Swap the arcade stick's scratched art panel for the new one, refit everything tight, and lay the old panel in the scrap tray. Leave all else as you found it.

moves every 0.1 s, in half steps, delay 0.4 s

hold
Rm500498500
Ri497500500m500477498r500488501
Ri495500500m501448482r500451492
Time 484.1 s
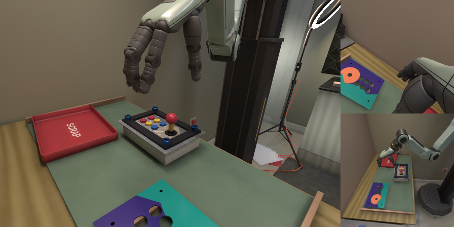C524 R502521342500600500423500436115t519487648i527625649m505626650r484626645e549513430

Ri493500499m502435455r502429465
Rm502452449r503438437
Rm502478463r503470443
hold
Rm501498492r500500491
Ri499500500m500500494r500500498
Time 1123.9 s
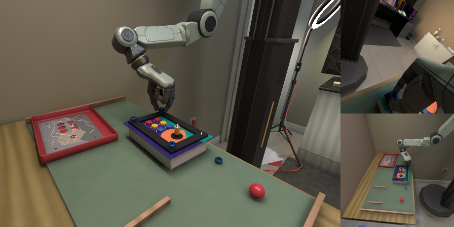C524 R494566415500600500597500478007t519538648i522573650m509554576r486551567e533494465

R500500500500530500500
R498500500500540500500
R500500502500550500500t503506498i500494498
R500500502498558500500t503505499i500495499r500500501
R500500500498564500500t503506498i501494498m500499501
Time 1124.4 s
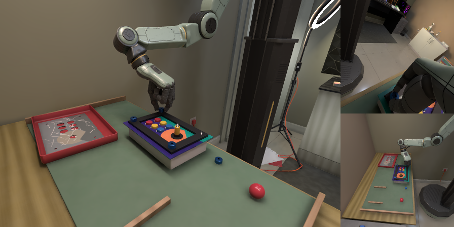C524 R494566415500600500593500463007t519538649i522573650m509554576r486551567e535496468

R500500500500566502500t502508498i501493498
R500500500500566502500i501491498m499500500
R500500500500566500500t502510498i501491498r500500499
R500500500500566500500
R500500500500566502500i501491497m500500499
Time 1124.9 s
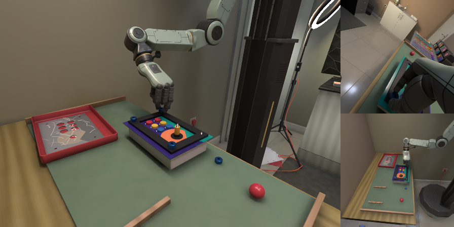C524 R494566415500600500558500419007t520537648i521574650m509554577r486551568e547503479

R500502500498566502500
R500502500498566502500
R500500500500564502500
R500500500500560502500
R500500500500556502500
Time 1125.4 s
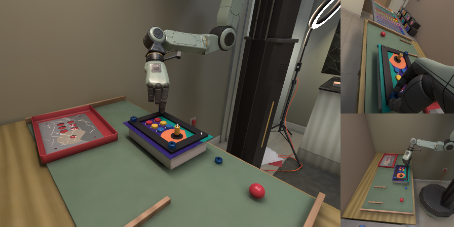C524 R494566415501600500491500400007t520538649i521573650m508554576r486551567e564509488

R500500500500554500500
R500500500500552500500
R500500500500550502500
R500500500500550502500
R500500500500550500500
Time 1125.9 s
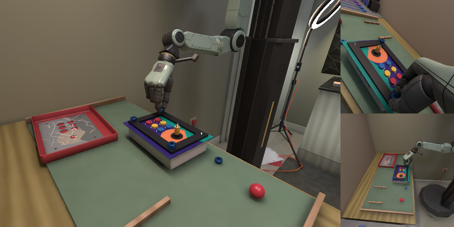C524 R494566415501600500444500417007t520538649i521573650m508554576r486551567e575510494

R500500500500552500500
R500500500500552500500
R500500500500552500500
R500500500500556500500
R500500500500560500500
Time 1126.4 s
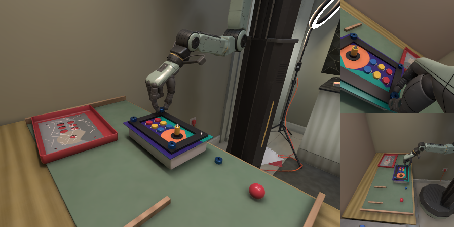C524 R494566415500600500411500454007t520538649i521573650m508554576r486551567e578510496

R500500500502562500500
R500500498502564500500
R500500498500566498500
R500500500500568498500
R498500500502566498500
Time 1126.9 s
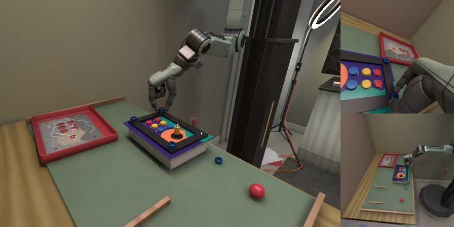C524 R494566415500600500400500507007t520538649i521573650m508554576r486551567e573510489

R498500500502566498500
R500500500500566498500
R500500500500560498500
R498500500502550498500
R498500500502534498500
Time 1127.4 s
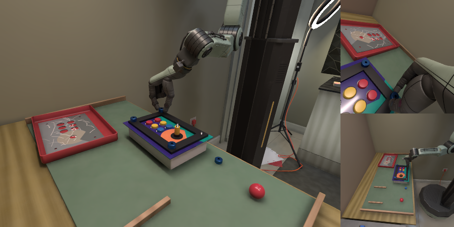C524 R494566415499600499429500570007t519538649i521573650m508554576r486551567e564506473

R500500500500514498500
hold
Rt503507498i501495499
Rt502504499i500497500m500500501r500500501
Rt501502500i500498500
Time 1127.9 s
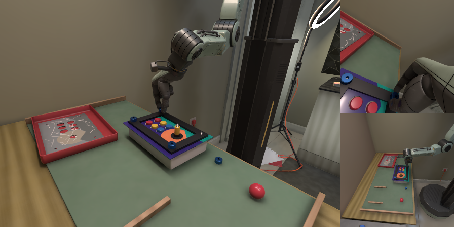C524 R494566415500600500455500589007t519538649i521573650m508554576r486551567e557502463

Rt500501500i500499500m501500500r500500499
R500500500500498500500t499500500i500500499m500500499r500500499
R500502500500494500500t500500499
R500502500500488500500t500499500i500501500
R500500500500478500500i500501500
R500500500500462500500t500495500i499505500
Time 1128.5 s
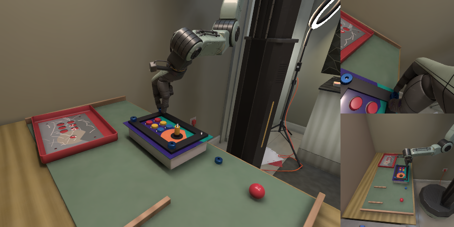C524 R494566415500600500455500589009t519536649i521574650m508554576r486551568e557502463

R502500500500442500500i499505500m500497504r500498506
R502500500498426500500m500499508
R502500502498420500500m500499506r500499506
R500500502500420502500i500501500m500501509r500499507
R500500500498424502500r500499506
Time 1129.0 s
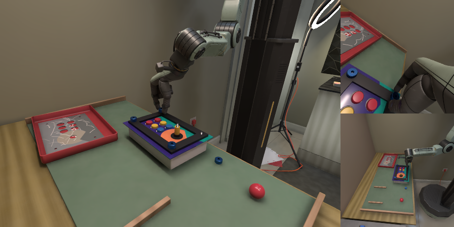C524 R494566415500600500434500575013t519533649i521577650m508554575r486551567e563505470

R500500500498430500500m500500506r500499505
R500500500498434500500
R500500500498438500500m500500502
R500500500498444502500
R500500500498450502500
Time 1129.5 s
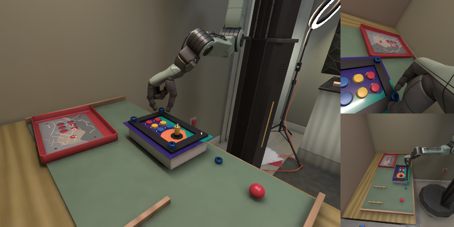C524 R494566415501600501400501505017t519531649i520581650m508552587r487548579e573510489

R500500502498450500500
R500500500498450498500
R500500500500450498500
R498500500500450500500
R498500500498452500500
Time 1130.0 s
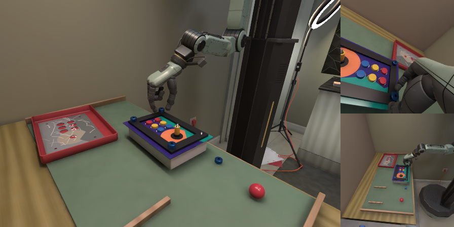C524 R494566415500600501412500452017t519531649i520581650m508552589r487548579e578510496

R500500500498450500500
R500500500500448500500
R500500500500446500500
R500500500500444500500
R500500502500442500500
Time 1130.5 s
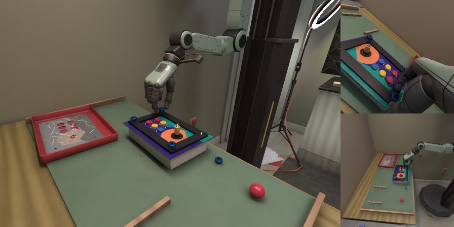C524 R494566415500600500440500420017t519531649i520581650m508552589r487548579e576510494

R498500502500434498500
R498500500502428498500
R498500500502424500500
R500500500502418500500
R500500500502414498500
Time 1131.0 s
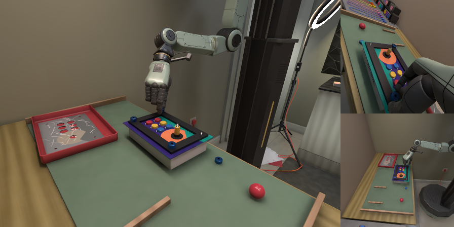C524 R494566415500600499498499400017t519531649i520581650m508552589r487548579e564509489

R500500500502410498500
R500500500502408500500
R500498500502416500500
R500498500502428498500
R500498500502452498500
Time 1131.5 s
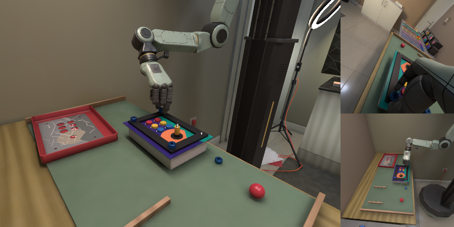C524 R494566415499600499570500429017t519531649i520581650m508552589r487548579e543502476

R500500500502480500500
hold
hold
hold
Rt500504500i500496500
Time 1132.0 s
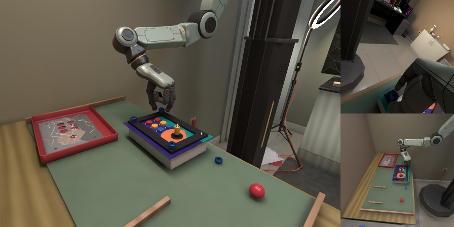C524 R494566415500600499597499476017t519531649i520581650m508552589r487548579e532494465

Rt500505500i500495500
R500500500500502500500
R502500500500504500500t501504500i501495500
R502500502500508500500t501504500i501495500
R500500500500514500500t500504500i500495500
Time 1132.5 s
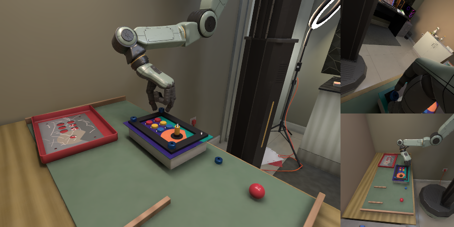C524 R494566415500600500597500476012t519534649i520578650m508552589r487548579e533494465

R500500500500522500500t500501499i500498499
R500500500500530500500t501506498i501494498m500500498r500500499
R500500500500540500500t502510497i502489496m500500496r500500496
R498500500500550500500t502513497i502488497
R500500502500558500500m500500496r500500496
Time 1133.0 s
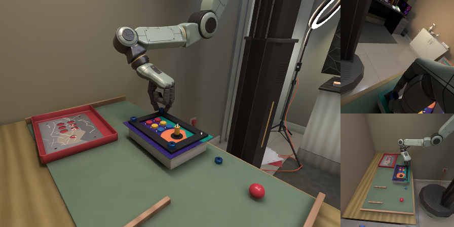C524 R494566415500600500594500465008t519537649i521575651m508552589r487548579e534496468

R500498502500564502500m500500496r500500497
R500500500500566502500t502511497i502488496m500500496r500500497
R500500500498566500500m500500496r500501497
R500500500498564500500m500500496r500501497
R500500500500564502500
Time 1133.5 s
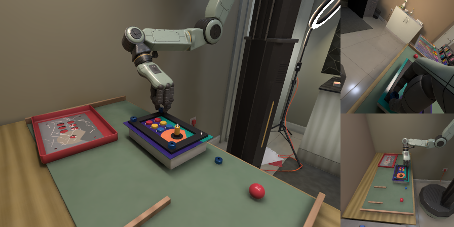C524 R494566415500600501565500424006t519538648i521574650m508552584r487548574e544502477

R502500502500566502500m500500497r500501497
R502500502500566502500
R500500500500566502500m500501498r500501498
R500500500500564502500
R500500500500560502500m500501498r500502499
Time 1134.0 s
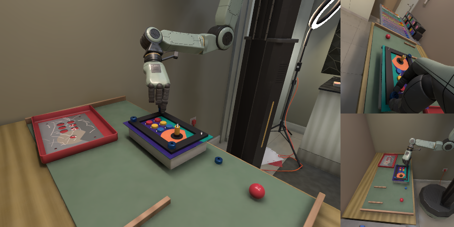C524 R494566415501600500501500400006t519538648i522573650m508552578r487550570e561508487

R502500500500556502500
R502500500500552502500
R500500500500550500500
R500500500500550500500
R500500500500550502500
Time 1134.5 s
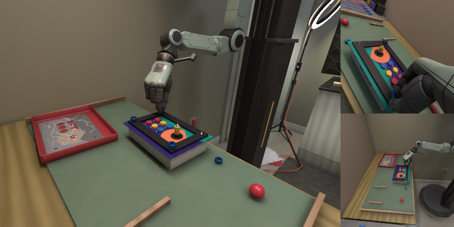C524 R494566415500600500445500416007t519538648i522573650m508554575r486552568e575510494

R500500500502550502500
R500500500502550500500t504512497i501489497
R500500500500550500500
R500500500500554500500
R500500498500558500500
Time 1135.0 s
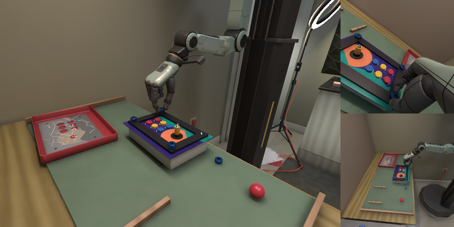C524 R494566415500600500415500447007t519538648i522573650m508554575r486552568e578510496

R500500498500562500500
R500500498502564500500
R500500498502566500500
R500500498500566498500
R500500498500566498500t501512497
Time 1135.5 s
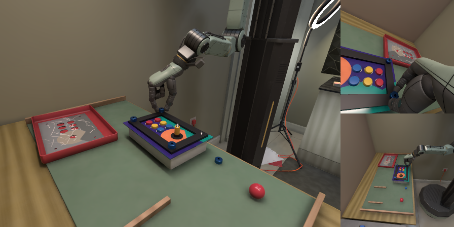C524 R494566415500600499400500505007t521538648i521573650m508554575r486552568e574510491

R500500498502566498500
R500500498502566498500
R498500498502566498500
R498500500500560498500
R500500500500548498500
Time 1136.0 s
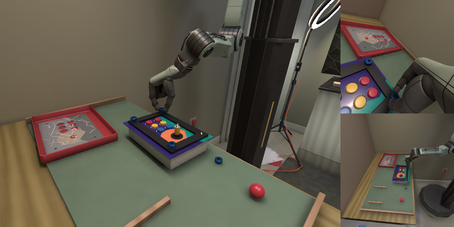C524 R494566415499600499419500558007t520538648i521573650m508554575r486552568e566507475

R500500500500530498500
R500500500500512496500
hold
hold
R500500500500498500500t502506498i501494498
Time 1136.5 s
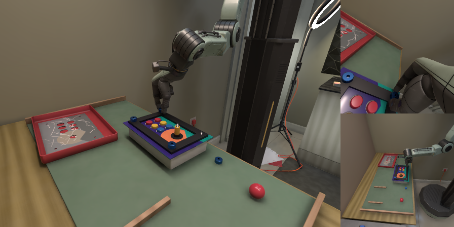C524 R494566415499600500456500590007t519538648i521573650m508554575r486552568e558502463

R500500500500496500500t499500500i500499500
R500500500500488500500t500499500i500501500
R498500500500478500500
R500500500500458500500t500499500i500501500
R502500500500440500500t500499500i500501500
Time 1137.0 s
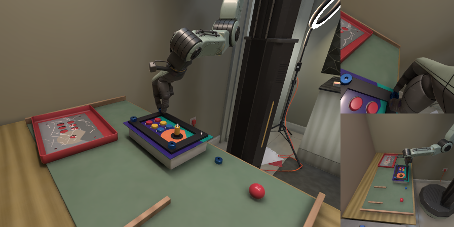C524 R494566415500600500454500589008t519537649i521575650m508554575r486552568e557502463

R502500502500426500500t500497500i499504500
R500502502500418500500
R500500502498420500500m500500501r500499501
R500500500498424502500m500499507r500498505
R500500500498428502500r500497508
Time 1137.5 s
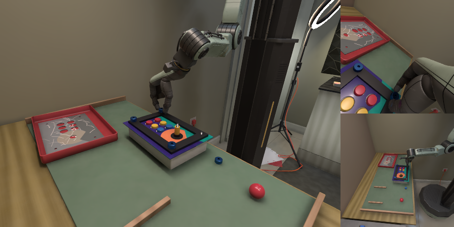C524 R494566415501600501415500553012t519535649i521577650m508554575r486552568e565507474

R502500500498434500500m500499506r500497508
R500500500498440500500r500499506
R500500500498446500500m500500503r500500504
R500502500498448500500r500500503
R500502502498448500500m500500503
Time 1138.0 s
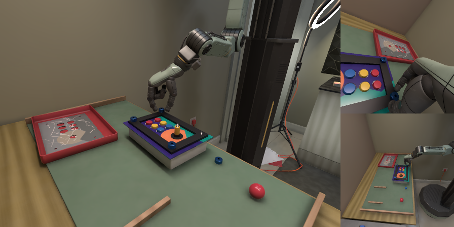C524 R494566415500600501401501487014t519533649i520579650m508552582r487548576e574510491

R500500502498448500500m499500503
R500500500498450500500
R500500500500450500500m500500503
R500500500500450500500m500500503
R498500500500450500500
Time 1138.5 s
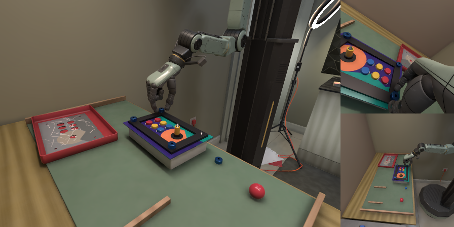C524 R494566415500600500420500440014t519533649i520579650m508552586r487548580e578510496

R498500500500448500500
R500500500500446500500
R500500500500446498500
R500500500500442498500
R498500500500436500500
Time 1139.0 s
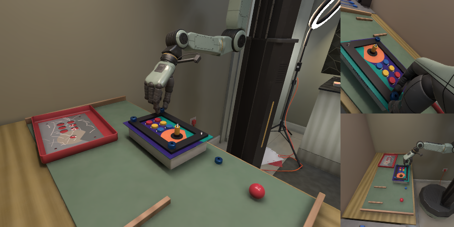C524 R494566415500600500453500412014t519533649i520580650m508552589r487548580e574510494

R498500502500430500500
R500500500502426498500
R500500500502420498500
R500500500502414500500
R498500500502410500500
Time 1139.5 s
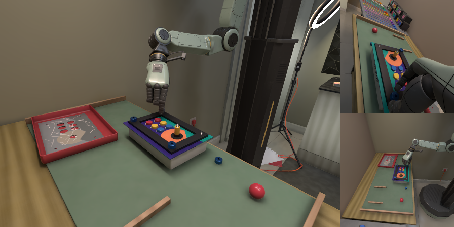C524 R494566415499600499511500401014t519533649i520580650m508552589r487548580e561508487

R498500500502408498500
R500498500502414498500
R502498500502426500500
R502500500502448500500
hold
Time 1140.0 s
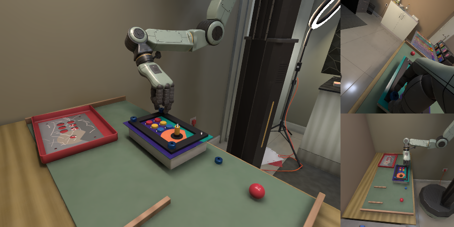C524 R494566415500600499581500441014t519533649i520580650m508552589r487548580e539500473

R500500502502496500500
hold
hold
Rt500503500i500495500
Rt501505500i501494500
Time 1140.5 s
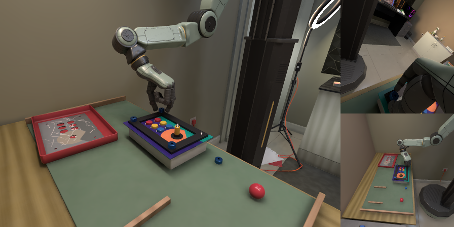C524 R494566415500600500597500476014t519533649i520580650m508552589r487548580e533494465

R500500500500504500500i501494500
R500500500500506500500t500504500i501493500
R500500500500508500500t500502500i500496499
R500500500500512500500t501506498i501491497m500500498r500500498
R500500500500522500500t501512496i502487495m500500496r500500496
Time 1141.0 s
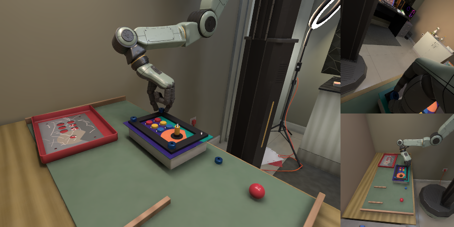C524 R494566415500600500597500475008t520537649i521575651m508552589r487548580e533494466

R498500500500530500500
R498498502500540500500t502513496i502487496m500500496r500500496
R498498502500550502500m500500496r500500497
R500500500500558502500t503512497m500500496r500500497
R500500500498564500500m500500496r500501497
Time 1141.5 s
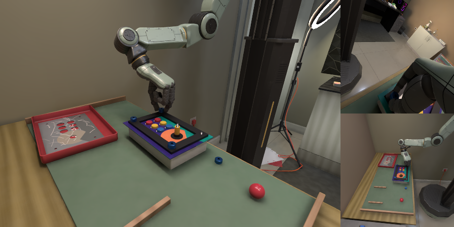C524 R494566415500600500589500455006t519538648i521573650m508552586r487548576e535496469

R500500502498566500500
R500500502500566500500m500500496r500501497
R500500500500566502500
R500500500500566502500m500500497r500501497
R500500502500566502500m500501498
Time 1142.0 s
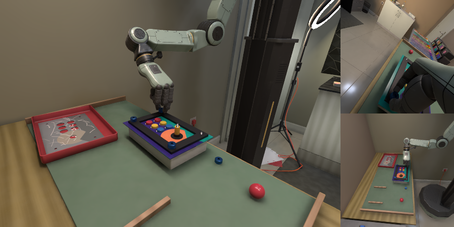C524 R494566415500600500555500416006t519538648i521573650m508552581r487549572e548504479

R500500502500566502500
R500500502500564502500t503512497m500502499r500502499
R500500502500564502500
R500500502500560502500
R502500500500556502500
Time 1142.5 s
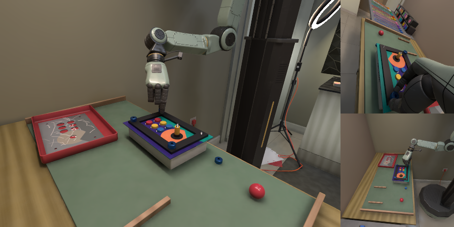C524 R494566415501600500494500400006t519538648i521573650m508553577r487550568e565509489

R502500500500552502500
R500500502500550500500
R500500502500550500500
R502500500502550502500
R502500500502550502500
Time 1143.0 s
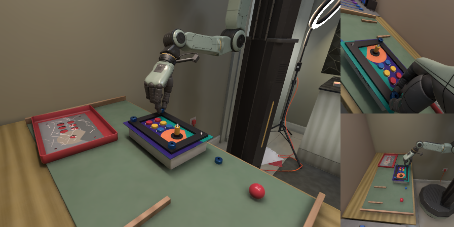C524 R494566415500600500441500419007t519538648i521573650m508554576r487552568e576510495

R500500500500550500500
R500500500500550500500
R502500500500554500500
R500500500500558500500
R500500500502560500500
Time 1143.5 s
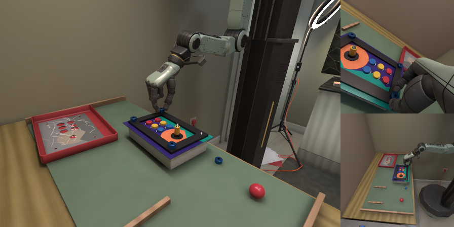C524 R494566415500600500408500460007t519538648i521573650m508554576r487552568e578510496

R500500500502564500500
R500500500500566500500
R500500500500566498500
R500500500500566498500
R500500500502566498500
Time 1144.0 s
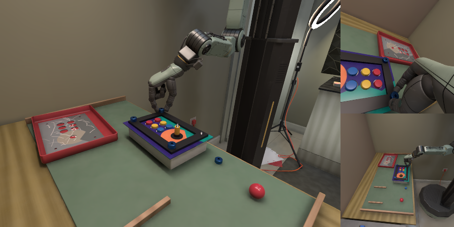C524 R494566415499600500402499517007t519538648i521573650m508554576r487552568e573510488

R500500498502566498500
R500500498502566498500
R500500500500558498500
R500500500500546498500
R500498500500530500500
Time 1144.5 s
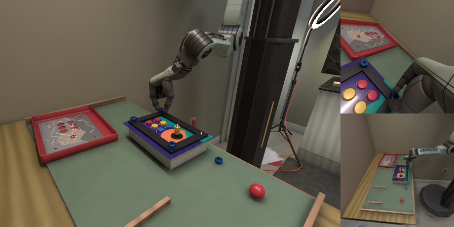C524 R494566415500600500427500568007t519538648i521573650m508554576r487552568e564506472

R500500500500514500500
hold
hold
R500500500500496498500t503509497i501491497
R500500500500494498500t501503499i500497499
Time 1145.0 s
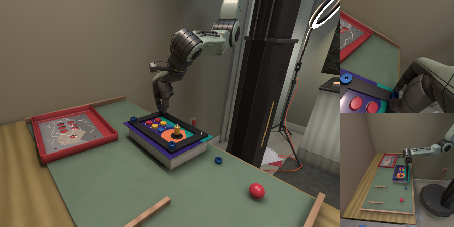C524 R494566415499600500457500590007t519538648i521573650m508554576r487552568e557502462

R500500500500488500500t500499500i500501500
R500498500500478500500
R500498500500458500500t500499500i500501500
R500500500500440500500t500499500
R500500500498426500500t500497500i500502500
